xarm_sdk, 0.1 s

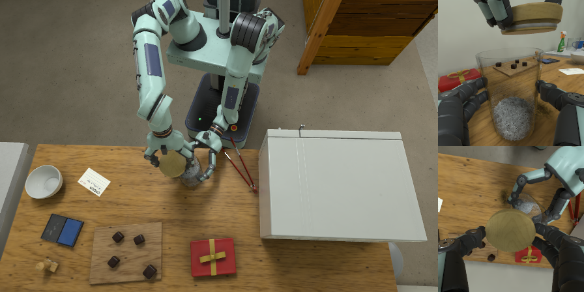R 767 44 1119, 23 7 -97, -32 95 -1, 90, tips 0 -59 177, 15 53 178, -15 54 178. L 745 87 995, 94 -29 -17, -29 -96 0, 92, tips 0 59 177, 15 -55 178, -15 -55 178. Camera 978 298 1975, -35 -12 -93, -29 96 -2
right.set_servo_cartesian([766.5, 43.8, 1119.0, -179.7, 14.0, -161.0])
right.set_gripper_position(503)
right.move_thumb(0.0, -59.1, 176.6)
right.move_index(15.2, 53.3, 178.0)
right.move_middle(-15.2, 53.8, 178.1)
left.set_servo_cartesian([745.2, 87.2, 994.8, -179.5, -80.3, -17.4])
left.set_gripper_position(513)
left.move_thumb(0.0, 59.4, 176.6)
left.move_index(15.2, -54.9, 178.1)
left.move_middle(-15.2, -55.2, 178.1)

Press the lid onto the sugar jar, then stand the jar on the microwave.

right.set_servo_cartesian([751.7, 75.6, 1109.8, -179.8, 13.9, -160.3])
right.set_gripper_position(420)
right.move_thumb(0.0, -22.9, 171.6)
right.move_index(15.2, 24.5, 174.1)
right.move_middle(-15.2, 25.0, 174.1)
left.set_servo_cartesian([744.8, 88.1, 994.6, -179.6, -80.3, -17.3])
left.set_gripper_position(431)
left.move_thumb(0.0, 24.1, 171.8)
left.move_index(15.2, -25.8, 174.1)
left.move_middle(-15.2, -25.2, 174.1)
